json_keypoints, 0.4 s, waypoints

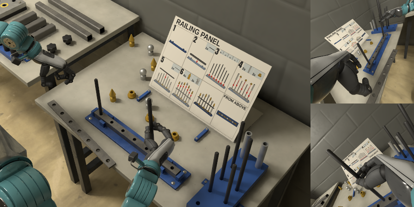R 520 -230 193, 45 89 -9, 89 -45 0, 6, tips 14 35 124, 23 56 126, 6 57 125. L 456 148 171, -15 -21 -97, -82 58 0, 23, tips 17 -20 107, 16 -74 108, 6 -43 74. Base. Camera -44 -760 1117, 51 47 -73, 67 -74 0
{"right": {"points": [466.6, -337.0, 203.6, 508.7, -224.4, 192.8, 531.9, -236.1, 192.8], "thumb": [14.2, 35.1, 124.0], "index": [23.4, 55.7, 125.8], "middle": [6.3, 56.6, 125.1]}, "left": {"points": [474.1, 172.9, 287.1, 438.7, 160.3, 171.1, 474.1, 135.3, 171.1], "thumb": [16.6, -20.1, 106.5], "index": [16.4, -73.7, 107.8], "middle": [6.0, -43.3, 74.0]}, "base": [0.0, 0.0, 0.000]}

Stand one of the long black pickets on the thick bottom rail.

{"right": {"points": [521.7, -228.2, 200.5, 524.7, -108.3, 189.8, 544.6, -110.5, 189.7], "thumb": [17.9, 58.6, 114.5], "index": [20.9, 42.9, 120.8], "middle": [5.5, 46.7, 120.3]}, "left": {"points": [473.9, 173.3, 287.3, 438.2, 160.9, 171.3, 474.1, 135.4, 171.3], "thumb": [16.8, -19.6, 106.5], "index": [16.4, -74.2, 108.6], "middle": [6.0, -43.3, 74.1]}, "base": [0.1, -0.1, 0.000]}
